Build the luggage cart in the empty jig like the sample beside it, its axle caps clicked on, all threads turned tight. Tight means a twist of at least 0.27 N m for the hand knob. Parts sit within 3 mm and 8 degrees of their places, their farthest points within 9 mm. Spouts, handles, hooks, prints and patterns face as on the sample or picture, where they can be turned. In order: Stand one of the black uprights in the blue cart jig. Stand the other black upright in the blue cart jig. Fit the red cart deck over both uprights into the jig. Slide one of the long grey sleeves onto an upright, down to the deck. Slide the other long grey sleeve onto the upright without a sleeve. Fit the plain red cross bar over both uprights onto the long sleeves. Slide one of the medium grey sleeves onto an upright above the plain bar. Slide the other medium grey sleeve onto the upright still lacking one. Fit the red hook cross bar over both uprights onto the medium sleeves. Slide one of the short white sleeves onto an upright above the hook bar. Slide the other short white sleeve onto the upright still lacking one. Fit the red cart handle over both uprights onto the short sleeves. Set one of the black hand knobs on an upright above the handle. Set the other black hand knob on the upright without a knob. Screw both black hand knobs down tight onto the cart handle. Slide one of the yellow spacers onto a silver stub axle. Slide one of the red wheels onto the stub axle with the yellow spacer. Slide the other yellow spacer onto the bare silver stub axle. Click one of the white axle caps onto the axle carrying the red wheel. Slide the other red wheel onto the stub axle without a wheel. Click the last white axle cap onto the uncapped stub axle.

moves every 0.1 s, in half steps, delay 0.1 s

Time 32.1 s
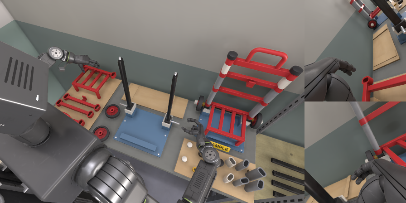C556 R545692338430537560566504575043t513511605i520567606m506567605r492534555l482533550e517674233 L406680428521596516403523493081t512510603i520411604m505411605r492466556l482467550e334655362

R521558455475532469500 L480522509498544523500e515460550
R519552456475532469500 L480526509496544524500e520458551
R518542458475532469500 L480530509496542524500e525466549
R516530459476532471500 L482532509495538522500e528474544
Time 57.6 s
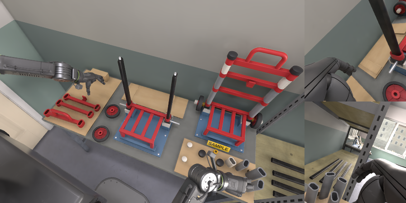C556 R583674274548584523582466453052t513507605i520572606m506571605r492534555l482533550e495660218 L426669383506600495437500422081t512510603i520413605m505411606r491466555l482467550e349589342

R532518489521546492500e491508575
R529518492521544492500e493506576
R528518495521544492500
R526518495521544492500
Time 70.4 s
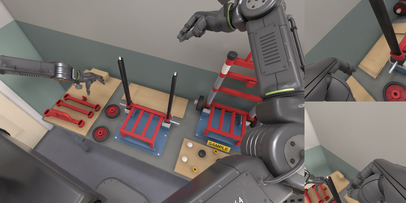C556 R522575355430570487492510599000t512535604i520541605m505541605r492535551l482533546e554571267 L426669383506600495437500422081t512510603i520413605m505411606r491466555l482467550e348589341

R497504495478532495500
R499510496481528497500
R499522496485522498500
R499532498489516499500
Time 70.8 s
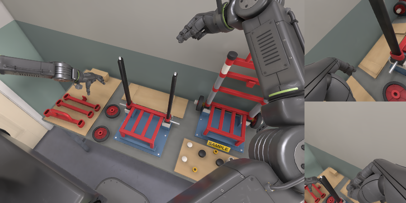C556 R522577355429570491509521597000t512535604i520541605m505541605r492535551l482533546e555568265 L426669383506600495437500422081t512510603i520413605m505411606r491466555l482467550e348589341

R499536498
R501534498496504499500
R501522496
hold
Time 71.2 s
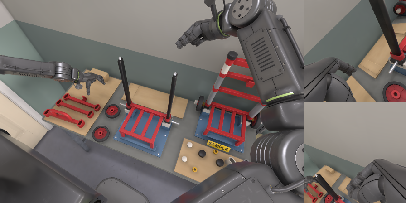C556 R522582355429570491513524596000t512535604i520541605m505541605r492535551l482533546e556569264 L426669383506600495437500422081t512510603i520413605m505411606r491466555l482467550e348589341

R499504496
hold
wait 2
R499498498501500502500
R501498498499500504500
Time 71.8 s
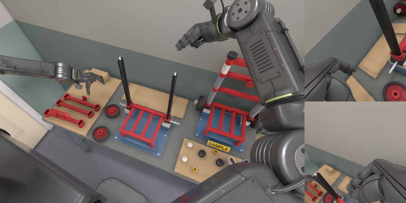C556 R522583355429570491513525596000t512535604i520541605m505541605r492535551l482533546e556570264 L426669383506600495437500422081t512510603i520413605m505411606r491466555l482467550e348589341

R501498498496502507500
R503500497492502508500
R503500497492502510500
R503500497492502510500
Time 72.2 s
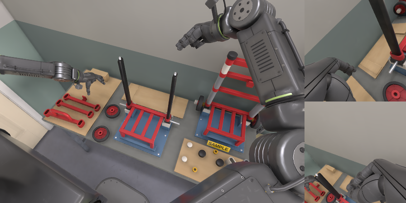C556 R522583355427567490512528595000t512535604i520541605m505541605r492535551l482533546e556570264 L426669383506600495437500422081t512510603i520413605m505411606r491466555l482467550e348589341

R503500497494502508500
R501498496495502505500
hold
hold
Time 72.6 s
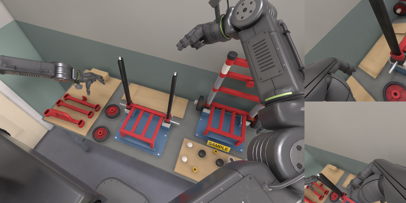C556 R523583355424563488512532594000t512535604i520541605m505541605r492535551l482533546e555571265 L426669383506600495437500422081t512510603i520413605m505411606r491466555l482467550e348589341

hold
R505512495498504499500t501502499i500501500m500501500
R511526493495508497500t500493501i502512502m500510501r500500501l501500501
R519552487490514494500t500483501i501518501m500519501r500500502l500500503
R526574483487522491500t500480500i500519500m500521500e515512471
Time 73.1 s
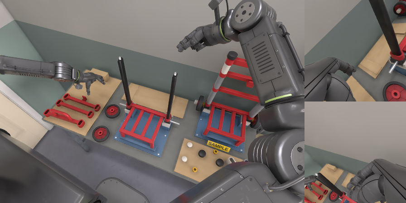C556 R524586354424564490516534593010t512528605i521551607m505551606r492535552l482533547e556572264 L426669383506600495437500422081t512510603i520413605m505411606r491466555l482467550e348589341

R535600476482530488500i499514499r500500502l500499502e519516462
R542618472479536485500l500500501e519516462
R548626469477540483500t500497500r500500501e518520458
R550628464478542481500r500500501e516518460
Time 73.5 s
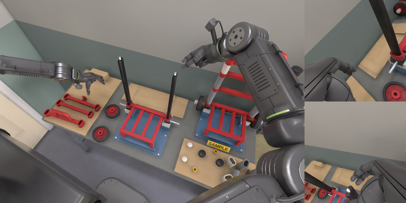C556 R529601351427568495532540586037t513515604i520564606m505565605r492535554l482533550e559573259 L426669383506600495437500422081t512510603i520413605m505411606r491466555l482467550e348589341

R555626457480542480500e516518459
R557622450482542480500r500499501
R561616442482542480500
R564610436484544477500
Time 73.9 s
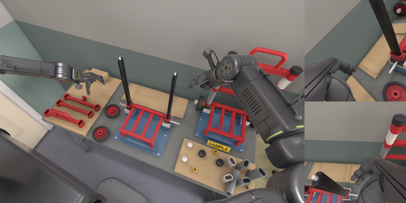C556 R538622345434575504555545571039t512514605i520565606m505565605r492534555l482533550e561576252 L426669383506600495437500422081t512510603i520413605m505411606r491466555l482467550e348589341

R566606429488544476500
R567602424489544474500
R568598420490544476500
R569594418490544476500e506518453
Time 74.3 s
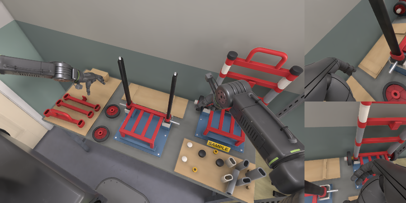C556 R551641333448584514578540549039t512514605i520565606m505565605r492534555l482533550e564581241 L426669383506600495437500422081t512510603i520413605m505411606r491466555l482467550e348589341

R568590414490544476500e505518455
R565588410490544476500e503518458
R562584407490544476500
R560582406488546478500
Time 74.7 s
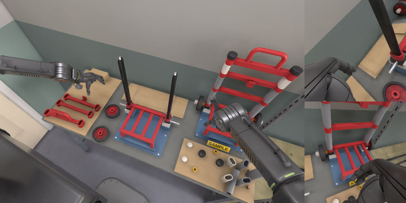C556 R561655321462590519590532529039t512514605i520565606m505565605r492534555l482533550e565583235 L426669383506600495437500422081t512510603i520413605m505411606r491466555l482467550e348589341

R559580404487546481500
R557576402487546481500
R556574400485546481500
R554572399485546483500
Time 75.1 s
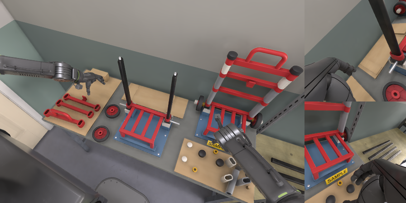C556 R573669304479596520598522499039t512514605i520565606m505565605r492534555l482533550e565588227 L427669383506600495437500422081t512510603i520413605m505411606r491466555l482467550e348589341

R552572399485546483500
R550572398484546486500e498516494
R550576398484548486500
R550578400484548486500
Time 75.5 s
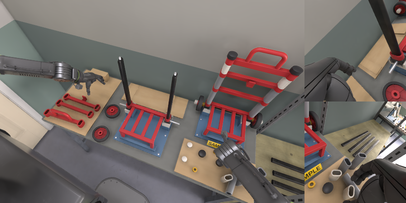C556 R582681288491598516595513473039t512514605i520565606m505565605r492534555l482533550e564592225 L427669383506600495437500422081t512510603i520413605m505411606r491466555l482467550e349589341

R547586405486544487500
R542590415486540487500
R534586433489532490500
R525578454492522492500
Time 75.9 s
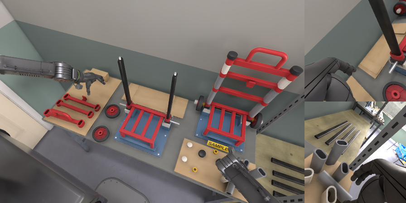C556 R589696274501600509587504451039t512514605i520565606m505565605r492534555l482533550e564597229 L427669383506600496437500422081t512510603i520413605m505411606r491466555l482467550e349589341

R516562473495514495500
R507546486
R500526494
hold
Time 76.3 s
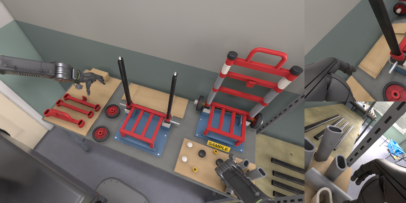C556 R592705270503600507584501445039t512514605i520565606m505565605r492534555l482533550e563603233 L427669383506600495437500422081t512510603i520413605m505411606r491466555l482467550e349589341

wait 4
R498500501
hold
hold
hold
R498510501498500499500
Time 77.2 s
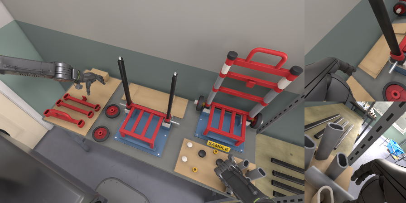C556 R591705271503600507584501446039t512514605i520565606m505565605r492534555l482533550e562603233 L427669383506600495437500422081t512510603i520413605m505411606r491466555l482467550e349589341

R496524501497502497500
R497538503495502497500e488538524
R497544503497500497500e485544523
R498540501e486542516
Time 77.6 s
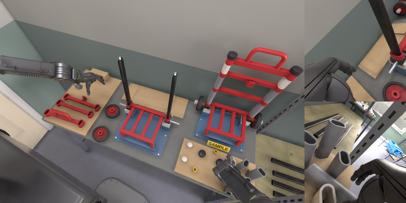C556 R591708271504600506584499445039t512514605i520565606m505565605r492534555l482533550e562606236 L427669383506600495437500422081t512510603i520413605m505411606r491466555l482467550e349589341

R498532501499500498500
R499520498
hold
R499502498
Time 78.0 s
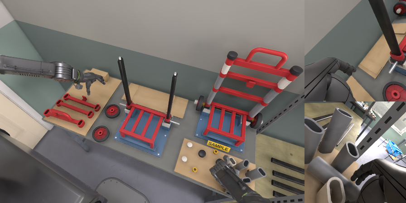C556 R591714271505600504583498445039t512514605i520565606m505565605r492534555l482533550e559611238 L427669383506600495437500422081t512510603i520413605m505411606r491466555l482467550e349589341

hold
hold
Rt500505500i500494500m500495500
R499500498
R499502498t500505500i500494500m500495500
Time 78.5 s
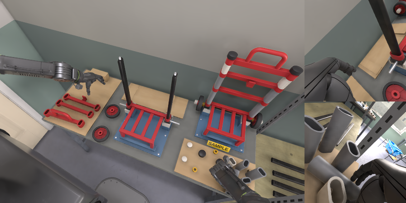C556 R591715271505600504583498445034t512516605i520562606m505563605r492534555l482533550e559611238 L427669383506600495437500422081t512510603i520413605m505411606r491466555l482467550e349589341

Rt500505500i500493500m500495500
Rt500504500i500493500m500495500
Rt500504500i500493500m500495500
Rt500500499i500499499m500495500
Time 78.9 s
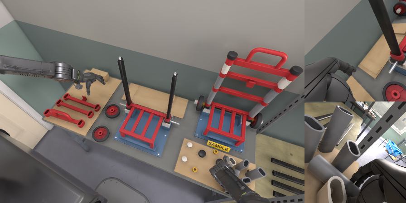C556 R591715271505600504583498445022t513520605i520555606m505556605r492534555l482533550e559612238 L427669383506600495437500422081t512510603i520413605m505411606r491466555l482467550e349589341

Rm500495500
Rt500504499i499494498m500499499
Rt501513497i499491498m500497498r500500499l501500499
Rt501520495i499488497m500494497r500500497l501500498
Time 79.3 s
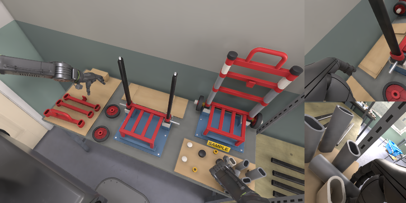C556 R591715271505600504583498445021t513520604i520554605m505554605r492534555l482533550e559612238 L427669383506600495437500422081t512510603i520413605m505411606r491466555l482467550e349589341

R498490501t501522494i498487497m500492497
R498478501i498487496l501500498
R498458501t501520494r500500498l500500498
R498444499r500500498
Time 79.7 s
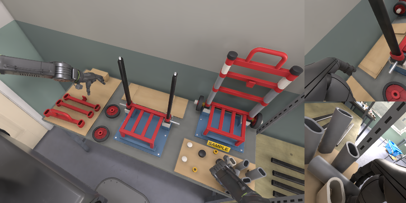C556 R591713271505600504583498445019t513522604i521554606m506554605r492534552l483533547e560610237 L427669383505600495437500422081t512510603i520413605m505411606r491466555l482467550e349589341

R498434499r500500498l500500498
R498432499
R499438498t503520494r500500498l500501498
R500452500
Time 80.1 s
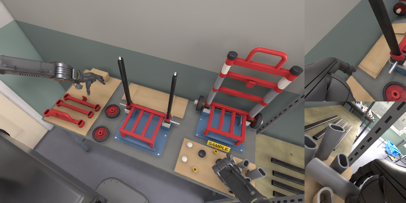C556 R591702271506600504583498445019t512522604i521553606m506554605r492533550l482533545e562604231 L426669383506600495437500422081t512510603i520413605m505411606r491466555l482467550e349589341

R499470498
Rr500501498l500501499
hold
hold
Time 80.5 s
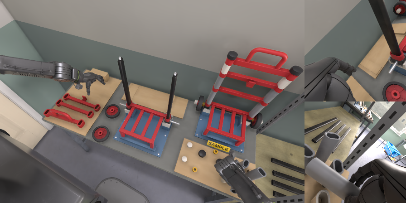C556 R591699271505600504584498445019t512522604i521553606m506554605r492534548l482535544e563602229 L427669383506600495437500422081t512510603i520413605m505411606r491466555l482467550e349589341

hold
R499486498
R498474501t504520494m499491496r500501499l500500499
R496462507500494500500
R490458517502486499500
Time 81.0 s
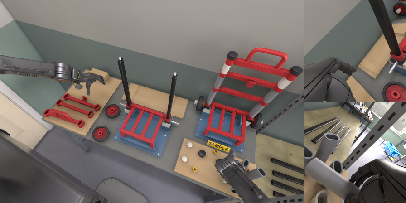C556 R591697271505600504583498445019t512522604i521553606m506554605r492535547l482535543e563601229 L427669383506600495437500422081t512510603i520413605m505411606r491466555l482467550e349589341

R483454531501474498500
R476452542501464496500e504478493
R471448553501456496500e504480499
R468448558503452495500e503480497
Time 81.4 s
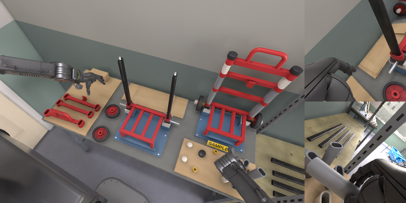C556 R589689277506600506590497457019t513522604i521553606m506553605r492535547l482535542e563597226 L427669383506600495437500422081t512510603i520413605m505411606r491466555l482467550e349589341

R466448561503450495500e502482493
R467448563503448495500e502484499
R465448563503448495500
R465448565503448495500
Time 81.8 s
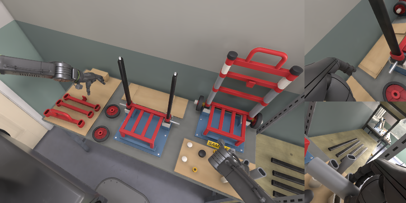C556 R584682285507599508598495480019t513522604i521553606m506553605r492535547l482535542e564595225 L427669383506600495437500422081t512510603i520413605m505411606r491466555l482467550e349589341

R465450563503448495500
R467450563503448495500
R466450561504448493500
R466446561504450491500
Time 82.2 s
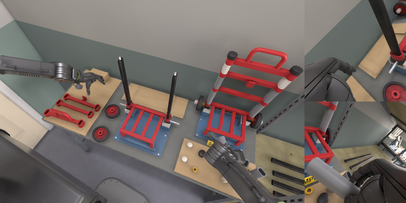C556 R579674296506599511599493509019t513522604i521553606m506553605r492535547l482535542e564593225 L427669383506600495437500422081t512510603i520413605m505411606r491466555l482467550e349589341

R463444557503450489500
R463442557503450487500
R461440556502450485500
R462436553503452481500e502482508
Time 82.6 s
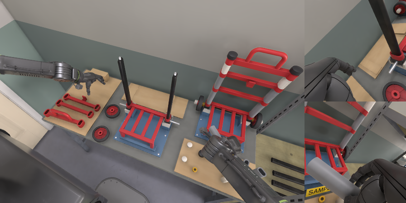C556 R573665307509599515591486540019t513522604i521553606m506553605r492535547l482535542e564591225 L427669383506600495437500422081t512510603i520413605m505411606r491466555l482467550e349589341

R461434549503452479500e501480512
R459432548502454477500
R460432546502454475500
R458430544501456473500
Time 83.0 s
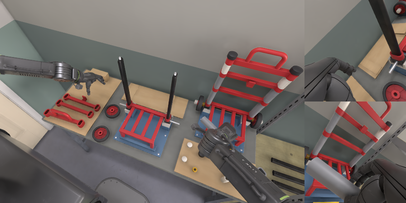C556 R567654316516597519575475562019t513522604i521553606m506553605r492535547l482535542e565587226 L427669383506600495437500422081t512510603i520413605m505411606r491466555l482467550e349589341

R459428542503458470500
R458426538503458470500
R458426536502460468500
R459426534502460467500t504521493m499492497r499501500
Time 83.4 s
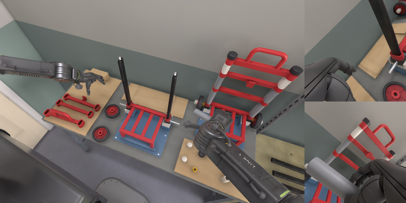C556 R561643323527593525553464577019t513522605i521553606m506553605r492535547l482535542e565585227 L426669383506600495437500422081t512510603i520413605m505411606r491466555l482467550e349589341

R459426532501462465500
R458424530503462464500e498476515
R460424527503464464500
R459424525504464462500
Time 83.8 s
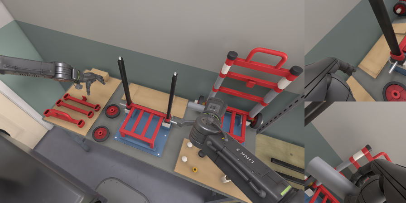C556 R555631329538587532528456585019t513522604i521553606m505553605r491536547l481535542e565582229 L426669383506600495437500422081t512510603i520413605m505411606r491466555l482467550e349589341

R459424523504466462500
R459424523506466461500
R460424521506468461500
R462426520506468461500
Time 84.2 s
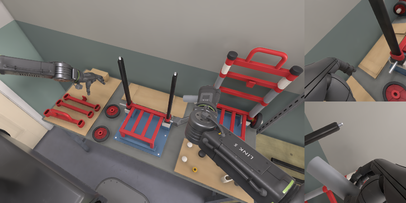C556 R549620333548578541505451587019t513522604i521553606m505553605r491536547l481535542e565579230 L426669383506600495437500422081t512510603i520413605m505411606r491466555l482467550e348589341

R462426520506468461500e498474507
R462426520506468459500e498472507
R462428520508468459500e496474509
R462430520508466459500e496476507
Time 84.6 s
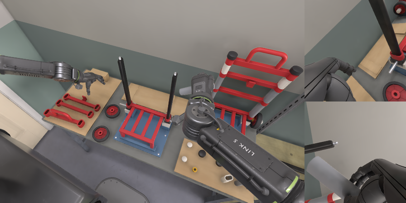C556 R543607337555565552478450584019t513522604i521553606m505553605r491536547l481535542e564575231 L426669383506600495437500422081t512510603i520413605m505411606r491466555l482467550e348589341

R462432520506466461500e495472505
R462434520506468461500
R462436520506468459500
R462438520506468459500
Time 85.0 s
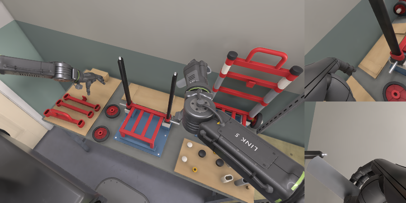C556 R537596341557550565453456576019t513522604i521553606m505553605r491536547l481535542e563571232 L426669383506600495437500422081t512510603i520413605m505411606r491466555l482467550e349589341

R464442520506468459500
R464446520506468459500
R464454522506468459500
R462460522504468460500
